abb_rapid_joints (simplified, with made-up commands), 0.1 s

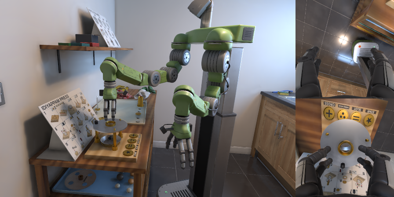R joints -28 47 28 38 120 147 70, 605 80 1037, 0 0 -100, 20 98 0, 69, tips 18 -42 146, 18 43 147, -18 42 146, -18 -43 146. L joints 35 -36 82 71 68 -157 122, 357 392 953, 0 0 -100, 0 -100 0, 126, tips 18 74 147, 18 -74 147, -18 -74 147, -18 74 147. Torso joints 745. Base. Camera 700 999 1378, -30 -92 -26, -95 30 4
T_ROB_R: MoveAbsJ [-28.1,46.9,27.7,37.7,120.4,146.9,69.9], v10, fine, tool0;
T_ROB_R: g_MoveTo 69.1;
T_ROB_R: Set_thumb [18.3,-42.5,146.4];
T_ROB_R: Set_index [18.4,42.6,146.7];
T_ROB_R: Set_middle [-18.4,42.4,146.5];
T_ROB_R: Set_ring [-18.4,-42.7,146.4];
T_ROB_L: MoveAbsJ [35.2,-36.1,81.6,70.7,67.7,-156.9,122.5], v10, fine, tool0;
T_ROB_L: g_MoveTo 126.1;
T_ROB_L: Set_thumb [18.4,74.0,146.6];
T_ROB_L: Set_index [18.4,-74.1,146.5];
T_ROB_L: Set_middle [-18.4,-74.1,146.5];
T_ROB_L: Set_ring [-18.4,74.1,146.5];
Set_torso [745.5];
Set_base [0.0,0.0,0.0];

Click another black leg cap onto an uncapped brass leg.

T_ROB_R: MoveAbsJ [-28.9,48.1,26.4,37.3,121.0,146.1,70.4], v60, fine, tool0;
T_ROB_R: g_MoveTo 68.6;
T_ROB_R: Set_thumb [18.3,-42.2,146.3];
T_ROB_R: Set_index [18.4,42.3,146.7];
T_ROB_R: Set_middle [-18.4,42.6,146.5];
T_ROB_R: Set_ring [-18.4,-42.3,146.4];
Set_base [0.9,0.0,-0.9];
